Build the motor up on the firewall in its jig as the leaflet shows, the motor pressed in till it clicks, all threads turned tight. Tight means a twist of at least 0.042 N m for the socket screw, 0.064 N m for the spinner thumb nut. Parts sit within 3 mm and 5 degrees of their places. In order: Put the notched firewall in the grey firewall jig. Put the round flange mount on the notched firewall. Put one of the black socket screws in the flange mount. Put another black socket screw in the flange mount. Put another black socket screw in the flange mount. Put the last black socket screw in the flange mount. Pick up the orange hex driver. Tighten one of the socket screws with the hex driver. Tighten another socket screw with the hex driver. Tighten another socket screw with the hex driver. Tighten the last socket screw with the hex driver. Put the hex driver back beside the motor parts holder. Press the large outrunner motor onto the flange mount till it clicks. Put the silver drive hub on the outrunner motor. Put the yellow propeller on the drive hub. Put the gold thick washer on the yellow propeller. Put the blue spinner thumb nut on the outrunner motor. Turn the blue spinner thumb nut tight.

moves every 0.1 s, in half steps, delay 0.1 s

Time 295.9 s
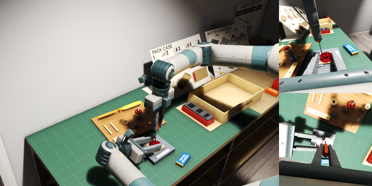C534 R526682451500600500581500558020e581627515 L527699446570537561566500425045e539672344

R500500500500646500500
R500500500501640498500
R501500498503604499500
R501500498503562499500
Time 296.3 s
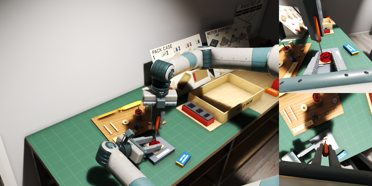C534 R526682451501600499599499489020e581631513 L527699446570537561566500425045e539672344

hold
hold
hold
hold
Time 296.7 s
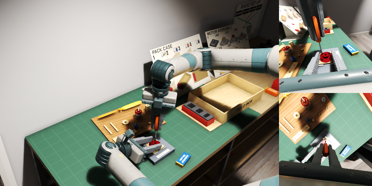C534 R526682451500600500597499477020e581631513 L527699446570537561566500425045e539672344

R500500500500500500500
hold
hold
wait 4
R503498499
